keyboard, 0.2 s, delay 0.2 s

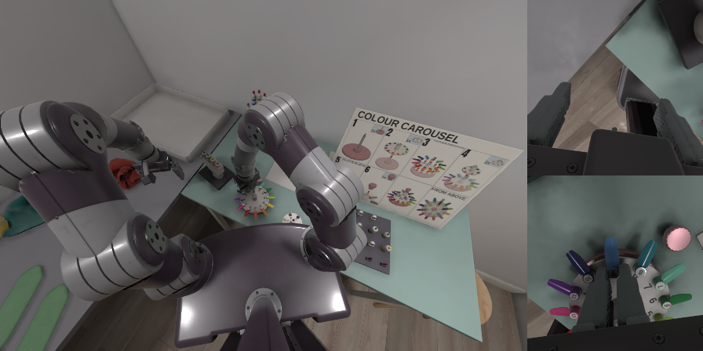R -65 697 340, 1 100 1, 79 -1 61, 11. L -357 568 323, 0 100 1, 99 0 14, 94. Base. Camera 751, 0 86 50, 100 0 0

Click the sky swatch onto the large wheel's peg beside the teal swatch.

R> d1 f5 x11
